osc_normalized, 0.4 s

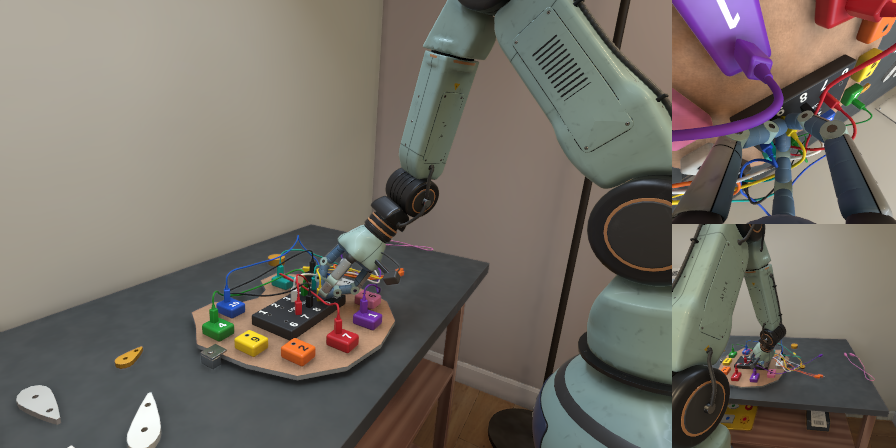R 426 8 815, 47 40 -78, 56 56 62, 2, tips 0 -4 142, 11 3 145, -10 4 144. Base. Camera 34 569 1143, 53 -80 -27, -83 -56 3

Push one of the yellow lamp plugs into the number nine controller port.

[-0.005, -0.002, 0.039, 0.000, 0.000, 0.000, 0.63, 0.000, -0.124, 0.047, 0.151, 0.096, 0.078, -0.152, 0.086, 0.080, 0.000, 0.000, 0.000]
